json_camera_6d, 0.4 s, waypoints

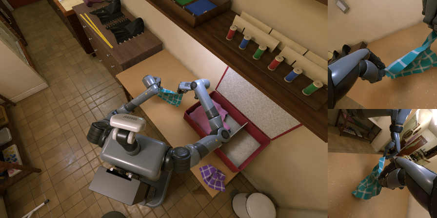R 133 -128 1223, -13 32 94, -92 -40 1, 0, tips 17 47 123, 24 57 124, 6 44 123, -14 42 56. L -51 -171 1261, 0 48 88, -31 83 -46, 0, tips 17 -47 120, 24 -58 125, 6 -48 121, -14 -43 57. Base. Camera 1218, 0 -47 -88
{"right": {"position": [0.133, -0.128, 1.223], "rotation": [-0.382, 0.858, -0.345, -0.915, -0.402, 0.012], "gripper": 0.000, "thumb": [0.017, 0.047, 0.123], "index": [0.024, 0.057, 0.124], "middle": [0.006, 0.044, 0.123], "ring": [-0.014, 0.042, 0.056]}, "left": {"position": [-0.051, -0.171, 1.261], "rotation": [0.949, 0.276, -0.152, -0.315, 0.831, -0.458], "gripper": 0.000, "thumb": [0.017, -0.047, 0.120], "index": [0.024, -0.058, 0.125], "middle": [0.006, -0.048, 0.121], "ring": [-0.014, -0.043, 0.057]}, "base": [0.000, 0.000, 0.000]}

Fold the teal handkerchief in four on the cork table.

{"right": {"position": [0.140, -0.137, 1.253], "rotation": [-0.384, 0.867, -0.318, -0.916, -0.402, 0.011], "gripper": 0.000, "thumb": [0.022, 0.078, 0.106], "index": [0.023, 0.040, 0.117], "middle": [0.006, 0.031, 0.114], "ring": [-0.013, 0.042, 0.056]}, "left": {"position": [-0.044, -0.181, 1.291], "rotation": [0.949, 0.275, -0.153, -0.315, 0.833, -0.455], "gripper": 0.000, "thumb": [0.021, -0.070, 0.108], "index": [0.022, -0.037, 0.116], "middle": [0.006, -0.039, 0.116], "ring": [-0.013, -0.042, 0.057]}, "base": [0.000, 0.000, 0.000]}
